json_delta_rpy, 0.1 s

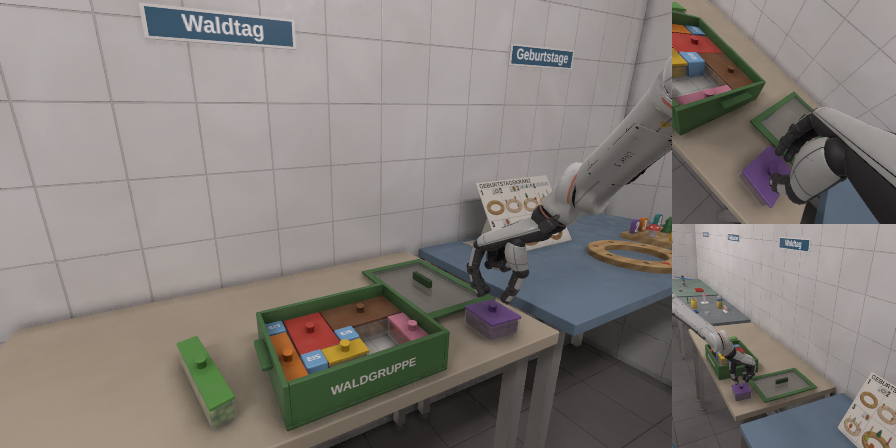R 653 -250 962, -1 1 -100, 94 35 0, 32, tips 22 40 177, 34 93 178, 9 93 178, -14 57 94, -30 55 84. Base. Camera 108 294 1329, 92 -27 -27, -29 -96 -3

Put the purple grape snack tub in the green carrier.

{"arm": {"position": {"x": 0.0, "y": 0.0, "z": -0.3}, "grip": 0.24}}
